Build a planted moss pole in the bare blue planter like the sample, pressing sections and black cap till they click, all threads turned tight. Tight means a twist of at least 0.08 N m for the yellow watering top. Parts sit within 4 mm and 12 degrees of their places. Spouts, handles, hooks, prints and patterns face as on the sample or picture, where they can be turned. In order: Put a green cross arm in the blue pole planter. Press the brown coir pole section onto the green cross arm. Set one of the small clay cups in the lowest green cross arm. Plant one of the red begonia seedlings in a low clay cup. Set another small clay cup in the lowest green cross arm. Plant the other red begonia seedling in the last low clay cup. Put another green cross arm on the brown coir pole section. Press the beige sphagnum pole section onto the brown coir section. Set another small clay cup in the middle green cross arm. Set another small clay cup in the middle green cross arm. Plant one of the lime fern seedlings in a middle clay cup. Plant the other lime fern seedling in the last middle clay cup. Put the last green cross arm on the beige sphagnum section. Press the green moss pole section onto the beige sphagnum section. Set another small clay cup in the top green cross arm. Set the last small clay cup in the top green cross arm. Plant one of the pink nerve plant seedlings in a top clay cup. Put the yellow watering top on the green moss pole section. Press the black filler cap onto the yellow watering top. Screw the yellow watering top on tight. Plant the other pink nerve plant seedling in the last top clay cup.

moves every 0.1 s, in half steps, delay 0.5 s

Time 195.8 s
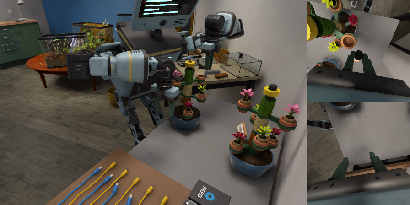C530 R511615424500600501581500441062e435555414 L572584488500600501564500577024e620548545

L469492476
L485504486
hold
hold
hold
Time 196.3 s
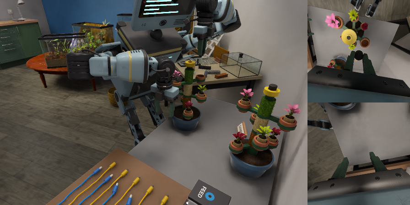C530 R511616424500600501581500441062e435555414 L557562475500600501564499577024e606534530

L477502506501500502500
L457508508
L457514508499500503500
L467520506
L483522504
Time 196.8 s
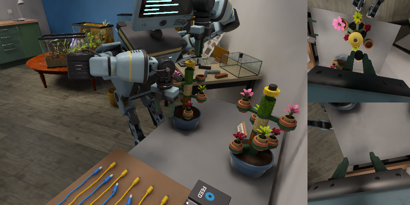C530 R511615424500600501581500441062e435555414 L554563473500600500564500577024e602533527

L496520501501500502500
L500518500
L500516500
L500510500
hold
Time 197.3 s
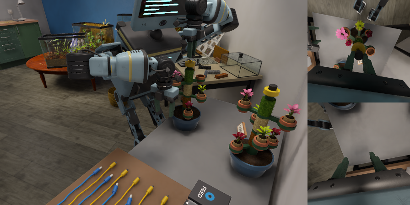C530 R511615424501600501581500441062e435555414 L545566474498600500564501577024e600533524

hold
L502500499
L502498499
L502500499
L500502500500492500500
L500504500500454500500e496482512
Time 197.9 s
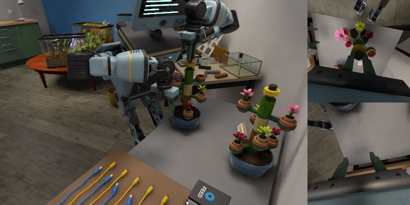C530 R511615424501600501581500441062e435555414 L545569474498600501564501577024e601535524

L500504500502414499500
L501502502502396499500
L501502502502400499500e487466524
L500500500502436499500
L500498500500476500500
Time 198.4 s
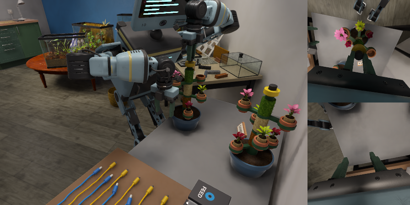C530 R511615424500600501581500441062e435555414 L545569474498600501562501578024e601535524

hold
hold
L500510500
L500520500e509518489
L500522500e511524485
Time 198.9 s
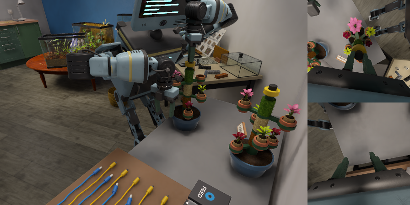C530 R511616424500600501581500441062e435555414 L545570474498600501492499600024e599527529

L502528499e510524486
L502530499e508520490
L502534499
hold
hold
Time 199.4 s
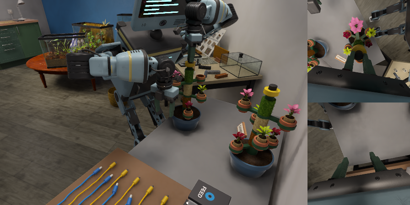C530 R511615424501600501581500441062e435555414 L545571474497600500487499599024e600528528

L503520501
L503512501
L502510499
hold
hold
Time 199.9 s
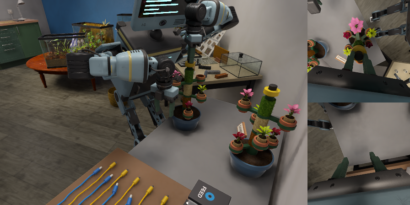C530 R511615425501600501581500441062e435555414 L545572474497600500487500599024e601531527

L503504501
L503498501
L500496500
L500496500
hold
hold
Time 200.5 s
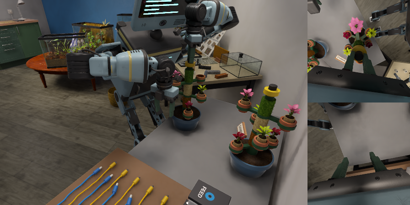C530 R511615424501600501581500441062e435555414 L545572474497600500487499599024e601531527

L500496500502500499515
hold
hold
hold
hold
hold
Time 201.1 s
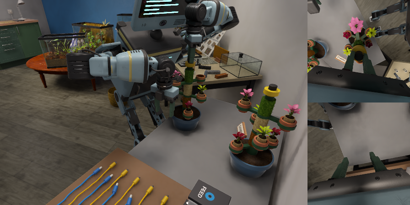C530 R511615424501600501581500441062e435555414 L545572474497600500488499599024e601531527

R489488502500494500500 L506474505
R479476505500486500500 L515452511500504500500
R477480506500476500500 L538470534500516500500
R479492505498468501500 L562510554500530500500e555524555
R483498504498464501500 L575538563500536500500e566542564
R483500504500462500500 L574552561500538500500e563552563
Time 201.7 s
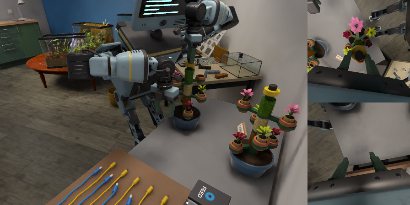C530 R511615424501600501581500441062e435555414 L545571474498600501488499599039e600530527

R479500505501462502500 L567560558500538500500e559558564
R478500503501464502500 L563562556500538500525e551558567
R481502504500464500500 L564564553502538499500
R481504504500462500500 L564566553502538499500
R481504504498462501500 L561568553499538498500
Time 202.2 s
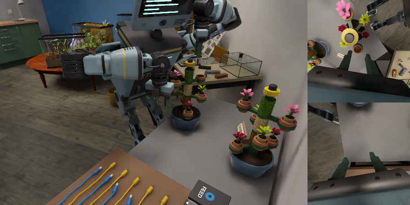C530 R506612426500600500593500462062e429555414 L557569485498600501506499600039e610534538

R481504504498464501500 L560570551499538498500
R480504506500464500500 L559572550500538500500e515556582
R481504504500464500500 L555574547500538500500e510552588
R481504504500462500500 L550578544500536500500e502550581
R481504504501462502500 L546578539500534500500e498548574
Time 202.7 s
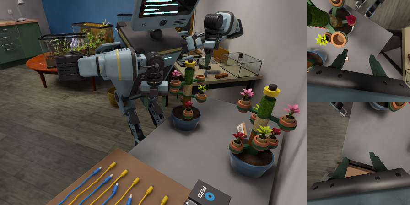C530 R500612427500600501600500497062e424557415 L575586500499600501541499591064e623551556

R479504505499464503500 L531568527500530500500e495536549
R481504504498464501500 L517552515499522498500e497520531
R481504504500464500500 L506530505500512500500
R481504504500462500500
R481504504500462500500
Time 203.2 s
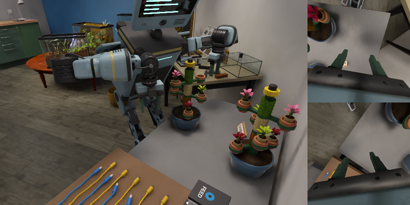C530 R495613428501600500595499532062e419560416 L590606513500600500570500572064e627566579

R482506505500464500500e481500508
R482506505500464500500
R483504504500466500500
R489502502500478500500
R496500501
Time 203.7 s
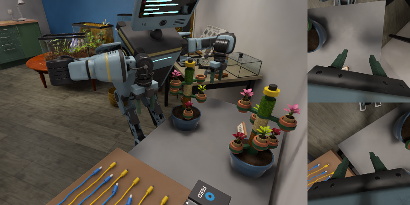C530 R490614429500600500578500562062e414562417 L595618517500600500581500559064e626572587

hold
hold
B498499501
B490498505
B480497510
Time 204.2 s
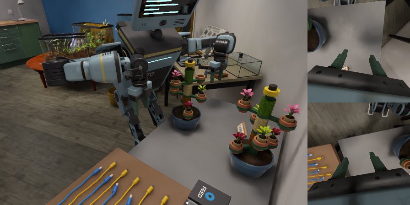C530 R485615430501600500556500583062e409563419 L595618517500600500581500559064e626572587

B469495515
B460493520
B452492524
B445490527
R498500501 B439489530
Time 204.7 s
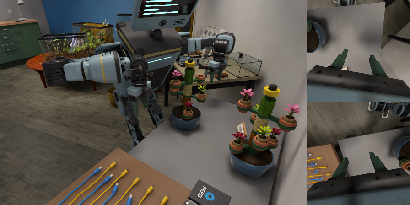C530 R485616431500600500555500584062e408563420 L594618519499600501580500560064e625572588

B436488532
B434488533
B434488533
B436488532
B439489531
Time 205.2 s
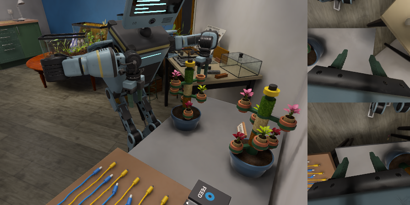C530 R476615449500600500548500588062e402563430 L577618546499600500575500566064e605572615

B443490529
B449491525
B457492521
B466494517
B476496513
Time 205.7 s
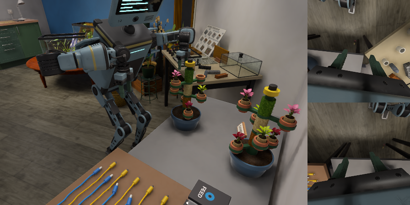C530 R460615473500600500536500593062e390563445 L549618582500600500566500575064e568572653

B487498507
hold
hold
hold
hold
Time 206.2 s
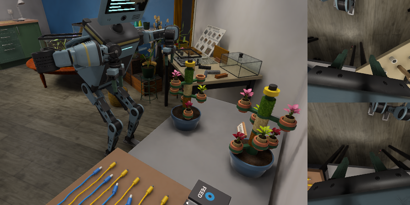C530 R449615488501600500529500596062e380563455 L529618603500600500560500580064e539572679

hold
hold
hold
R501530497502508499490 L498528501
R501562494504516499500 L495560506
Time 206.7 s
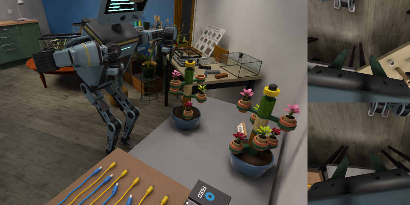C530 R448616489500600500528500596062e379563456 L527618605500600500559500581064e535572681

R500586490504522499500 L492584510
R502598489504526499500 L491596511
R500606490506528498500e494536499 L490602514
R502608489506528498500e499532498 L489602515
R502608489505526497500 L485602517
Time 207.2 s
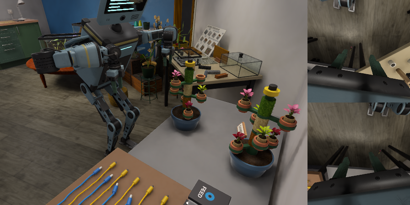C530 R448620489501600501532499595052e378564456 L526622606500600500559500581064e535573682

R502608489505526497500 L483602521
R502606489505528497500 L482600522e495526506
R502606489505528497500 L481600525e496526501
R504606488505528497500 L479598526e496528501
R504608488504528495500 L476596531
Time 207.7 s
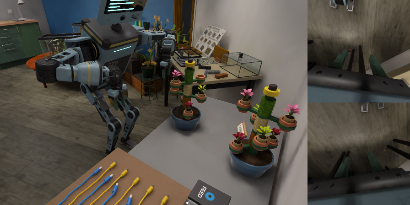C530 R448647486502600506554494584052e378574455 L523649609500600501559500581064e533581685

R505606489505528494500 L472594534
R503606491505528494500e523544506 L472594537
R504606488504528495500 L468592539
R505606489504526495500 L466588543
R505606489504526495500 L463584548
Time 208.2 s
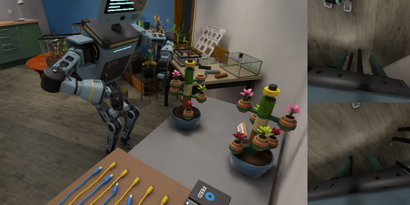C530 R449677483506599509574489567052e381586455 L518676616500600501559500581064e532590685

R505606487504528495500e530560518 L459582550e489532498
R505606487503528493500e533560523 L457580554e489532498
R506604488503528493500 L457574554
R505592489502524496500 L459562553500498500500
R505580489502522496500 L463550548
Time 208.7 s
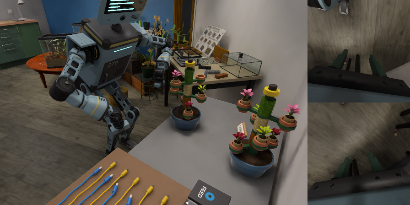C530 R450706480513599511588483545052e387599457 L510702627500600501559500581064e529599685

R506566491499518496500 L467542537498500501500e469528522
R504548495501512497500 L475528524e455526536
R504530495501508497500 L484516519e447520544
R501524494499506498500 L489514515e445518543
R501522497499506498500 L490512517e450516537
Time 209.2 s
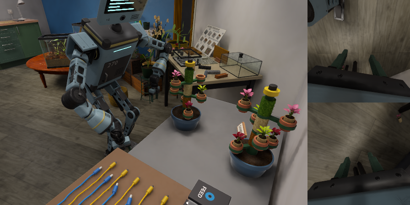C530 R451733477520598510595478522052e395616464 L498721641500600501558499581064e525609685

L494506512e472506522
hold
R502500499 L502500499
hold
hold
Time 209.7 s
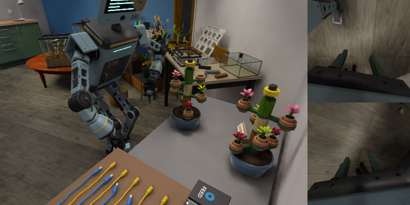C530 R452744475523597508596476512052e399625470 L493728647499600500559500581064e514615694

hold
R498506501e496508501 L500506500
R498514501501500502500e486522505 L498514501e493516505
R498524501e480536506 L498522501e490524507
R498530501e480542506 L498528501e492532506
R498538501e482548505 L499536498e489538505
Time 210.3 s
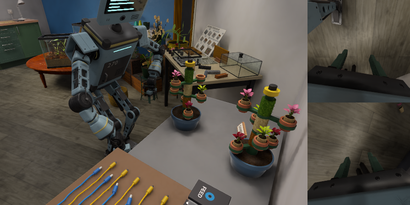C530 R452745475524597507596476511052e399626471 L493728648500600500559500581064e510616696

R500544500e484554509 L497542499e485546506
R500550500e488558511 L497550499e478552508
R499552498e492560513 L500552500e474554508
R500548500e491554508 L500546500e476548507
R500542500e492548503 L500540500e478546508
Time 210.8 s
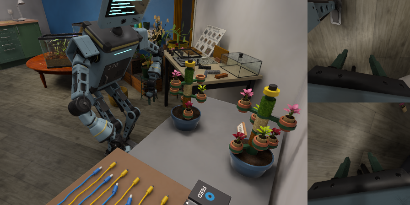C530 R452751476523597508597476511052e396633472 L492734649499600500559500581064e508621697

R500540500500500500500e493546500 L501540497e477546509
R498542501e491548501 L501542497e474548508
R500540500e492546498 L500540500e477546509
R500540500e492548498 L500540500e474546508
R500544500e494550502 L501544497e467550508
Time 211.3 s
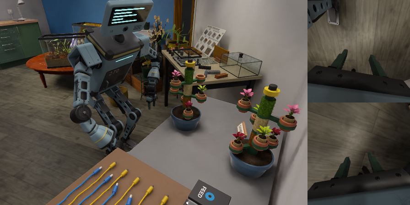C530 R451764476523597508597476511052e393649475 L492747649499600500559500581064e503634699

R500544500e494548502 L499542498e464550508
R500540500e492546498 L499540498e466546507
R500538500e491546497 L502538499e467546506
R500542500e493548497 L502542499e459550504
R500542500e493548497 L502542499e458550502
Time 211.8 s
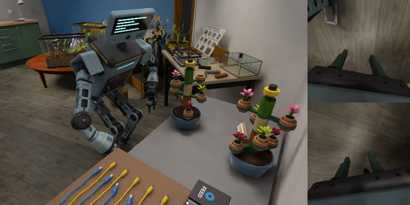C530 R451776476523597508597477511052e391661475 L492758648499600500559500581064e496646701

R500544500e493550500 L499542498e454552500
R500542500e492550498 L501540497e456550499
R500542500e492550498 L502542499e453550496
R501538497e492548496 L503540501e455548495
R503538501e493548497 L500540500e454548493
